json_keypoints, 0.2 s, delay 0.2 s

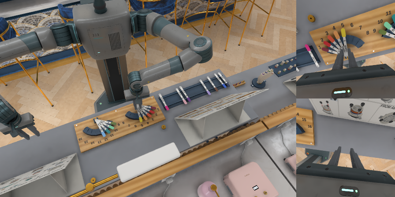R 532 -482 113, 0 0 -100, 14 -99 0, 38. L 478 83 53, 0 0 -100, 0 -100 0, 17. Base. Camera 1054 -22 1067, -51 15 -85, 27 96 1
{"right": {"points": [532.0, -481.6, 233.0, 528.2, -453.2, 113.0, 536.3, -510.2, 113.1]}, "left": {"points": [478.0, 82.5, 173.2, 477.9, 64.4, 53.2, 478.1, 101.4, 53.3]}, "base": [0.0, 0.0, 0.000]}

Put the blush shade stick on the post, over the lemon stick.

{"right": {"points": [531.6, -481.1, 233.4, 527.8, -452.6, 113.3, 535.9, -509.7, 113.4]}, "left": {"points": [461.6, 173.5, 193.5, 462.9, 155.0, 73.5, 461.2, 191.9, 73.5]}, "base": [0.0, -0.1, -0.001]}
